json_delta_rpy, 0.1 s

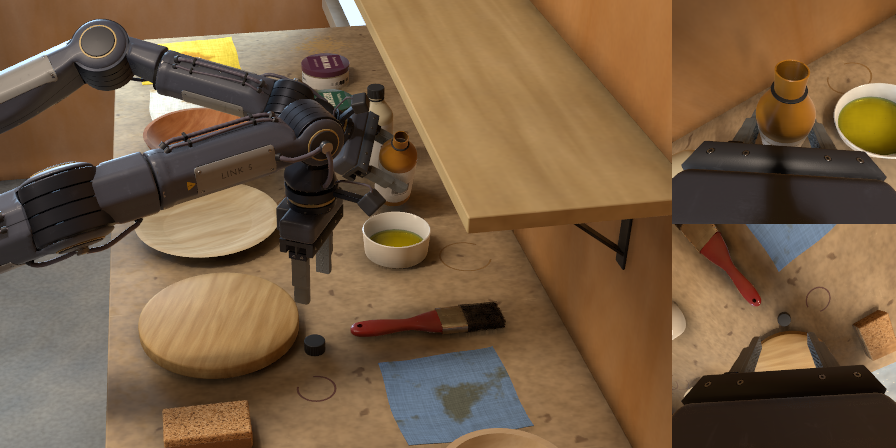R 649 -196 121, 0 0 -100, -50 -86 0, 66. L 845 141 90, 83 -3 -56, -33 -83 -45, 61. Camera 491 -1422 975, 13 84 -53, 99 -16 -1

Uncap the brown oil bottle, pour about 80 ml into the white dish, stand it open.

{"left": {"position": {"x": -0.4, "y": 2.3, "z": 1.5}, "rotation": {"roll": -3.2, "pitch": -0.5, "yaw": 2.4}, "grip": 0.46}}
